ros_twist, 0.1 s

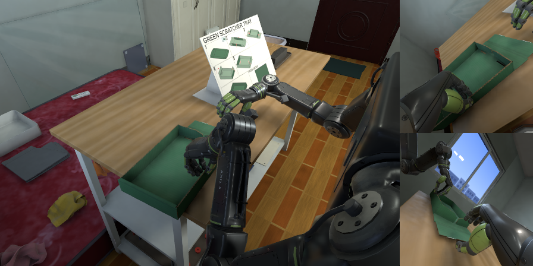R 471 -259 829, 23 67 -71, 26 66 71, 55, tips 15 12 125, 21 82 125, 4 82 125, -13 83 121, -27 84 109. L 406 3 841, -4 -2 -100, -100 7 4, 2, tips 15 -37 124, 21 -54 126, 4 -54 125, -12 -51 122, -27 -53 110. Base. Camera 131 437 1384, 43 -65 -63, -83 -56 0

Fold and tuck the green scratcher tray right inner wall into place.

right_twist: {linear: {x: -0.015, y: 0.007, z: -0.017}, angular: {x: 0.00, y: 0.00, z: 0.00}}
right_gripper: {position: 0.055}
right_thumb: {thumb_x: 0.000, thumb_y: 0.000, thumb_z: 0.000}
right_index: {index_x: 0.000, index_y: 0.000, index_z: 0.000}
right_middle: {middle_x: 0.000, middle_y: 0.000, middle_z: 0.000}
right_ring: {ring_x: 0.000, ring_y: 0.000, ring_z: 0.000}
right_little: {little_x: 0.000, little_y: 0.000, little_z: 0.000}
left_twist: {linear: {x: 0.018, y: -0.006, z: 0.058}, angular: {x: -0.06, y: 0.34, z: 0.03}}
left_gripper: {position: 0.000}
left_thumb: {thumb_x: 0.009, thumb_y: 0.014, thumb_z: -0.008}
left_index: {index_x: 0.001, index_y: -0.010, index_z: -0.006}
left_middle: {middle_x: 0.000, middle_y: -0.038, middle_z: 0.000}
left_ring: {ring_x: 0.000, ring_y: 0.018, ring_z: 0.000}
left_little: {little_x: -0.001, little_y: 0.019, little_z: 0.000}
cmd_vel: {linear: {x: 0.000, y: 0.000}, angular: {z: 0.00}}
